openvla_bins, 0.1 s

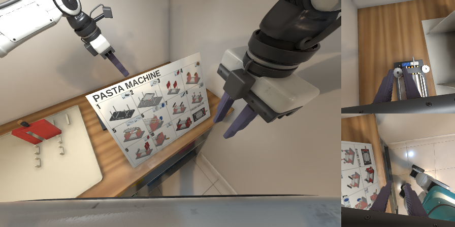R 136 31 302, 0 60 80, 33 75 -57, 37. L -212 -191 539, 27 40 88, 60 64 -48, 25. Base. Camera 490, 0 -61 -80

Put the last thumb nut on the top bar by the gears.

128 128 128 128 128 128 73 128 130 130 128 128 128 0 128 128 128
